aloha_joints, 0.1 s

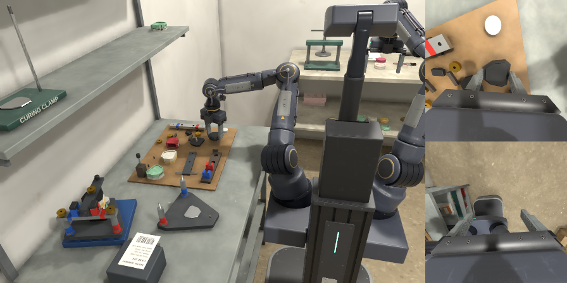R joints -24 19 7 56 -21 115 24, 418 -153 311, 0 0 -100, 0 -100 0, 110. L joints -17 52 -118 102 49 83 -122, 260 507 48, 0 0 -100, -37 -93 0, 56. Torso joints 355. Base. Camera -953 124 799, 81 26 -53, 27 -96 -7
[-0.291, 0.903, -2.051, 1.784, 0.859, 1.451, -2.131, 0.51, -0.427, 0.327, 0.130, 0.970, -0.374, 2.010, 0.421, 1.00, 0.355, 0.000, 0.000, 0.000]

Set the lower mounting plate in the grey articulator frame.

[-0.312, 0.909, -2.140, 1.818, 0.844, 1.496, -2.088, 0.46, -0.426, 0.325, 0.129, 0.976, -0.373, 2.006, 0.422, 1.00, 0.356, 0.000, 0.000, 0.000]
